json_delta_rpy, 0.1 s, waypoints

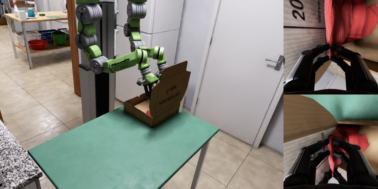R 568 -102 164, 56 5 -82, -83 1 -56, 3, tips 19 -9 145, 18 9 145, -18 10 145, -18 -9 145. L 568 37 154, 56 -6 -83, -83 0 -56, 2, tips 19 10 145, 18 -8 145, -18 -10 146, -18 8 144. Base. Camera 1174 -947 747, -57 67 -48, 73 68 7

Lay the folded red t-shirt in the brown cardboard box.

{"right": {"position": {"x": -5.1, "y": 0.5, "z": -6.8}, "rotation": {"roll": 0.0, "pitch": -0.9, "yaw": 0.0}, "grip": 0.00, "thumb": {"thumb_x": -0.1, "thumb_y": 12.5, "thumb_z": -5.9}, "index": {"index_x": 0.0, "index_y": -18.8, "index_z": -9.2}, "middle": {"middle_x": 0.0, "middle_y": -18.7, "middle_z": -9.4}, "ring": {"ring_x": 0.0, "ring_y": 17.5, "ring_z": -9.2}}, "left": {"position": {"x": -5.1, "y": 0.4, "z": -5.8}, "rotation": {"roll": 0.1, "pitch": 1.1, "yaw": 0.0}, "grip": 0.00, "thumb": {"thumb_x": 0.0, "thumb_y": -12.2, "thumb_z": -5.9}, "index": {"index_x": 0.0, "index_y": 19.0, "index_z": -9.4}, "middle": {"middle_x": 0.0, "middle_y": 18.9, "middle_z": -9.5}, "ring": {"ring_x": 0.0, "ring_y": -18.5, "ring_z": -8.9}}, "base": {"forward": -0.1, "left": 0.2, "turn_left": 0.0}}
